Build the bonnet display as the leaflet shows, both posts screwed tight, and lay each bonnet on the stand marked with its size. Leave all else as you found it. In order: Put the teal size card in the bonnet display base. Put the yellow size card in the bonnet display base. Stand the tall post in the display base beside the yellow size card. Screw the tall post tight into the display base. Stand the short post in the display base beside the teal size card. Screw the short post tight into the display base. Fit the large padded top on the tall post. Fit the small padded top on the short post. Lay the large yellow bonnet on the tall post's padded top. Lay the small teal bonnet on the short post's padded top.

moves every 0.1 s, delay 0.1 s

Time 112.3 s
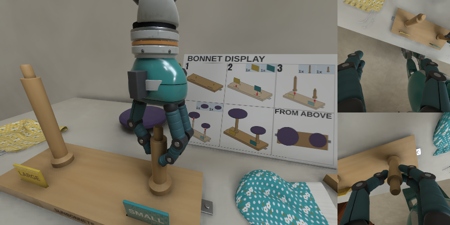C524 R497538296499600497584499446019t500482645i512518646m488517646e569458293 L416477286500600500600500503126t500575645i512426647m488426647e384418218 E500523

R500500500499552499500
R501500500499553499500e499495500
R501500500499553498500
R500500500499553498500t500516493i500486495m500487495
R500500500500553498500e498495499
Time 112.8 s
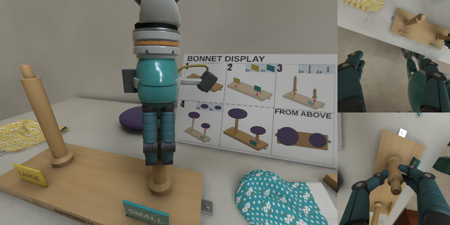C524 R497538296499600497503497400018t500482645i512518646m488517646e568455293 L416477286500600500600500503126t500575645i512426647m488426647e384418218 E500523

R500500500500553499500t500517493m500486495
R500500499499553499500t500519492i500484494m500485494e498494499
R500500499499553499500t500520491i500483493
R500500499499553498500t500522490i500482493m500483493
R500500499499553498500e497493499
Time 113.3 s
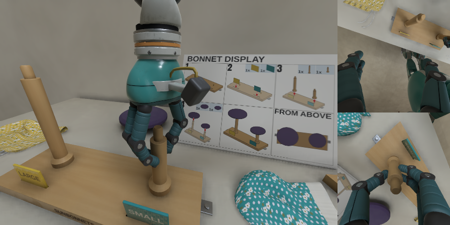C524 R497539296499600497418498443018t500482645i512518646m488517646e567453292 L416477286500600500600500503126t500575645i512426647m488426647e384418218 E500523

R500500499499553499500
R500500499500553499500
R500500499500553498500e497493499
R499500499499553498500
R499500499499553499500e496492499
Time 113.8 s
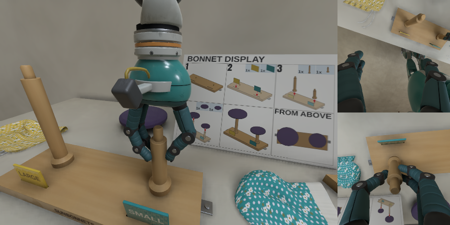C524 R498539296500600498407501537018t500482645i512517646m488517646e566450292 L416477286500600500600500503126t500575645i512426647m488426647e384418218 E500523

R499500499499553499500
R499500499499553499500
R499500499499554498500e494491498
R499500499499554498500
R498500500499553499500
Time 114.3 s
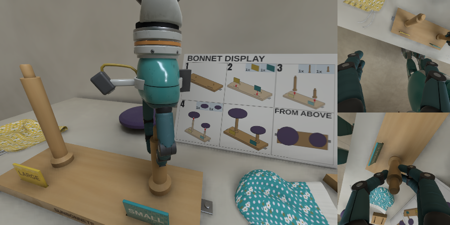C524 R497538295499600497480503598018t500482645i512517646m488517646e564445291 L416477286500600500600500503126t500575645i512426647m488426647e384418218 E500523

R498500500499553499500e494491497
R498500500499552499500
R498500500499553498500
R498500500499553498500
R498500500499549499500e492490497
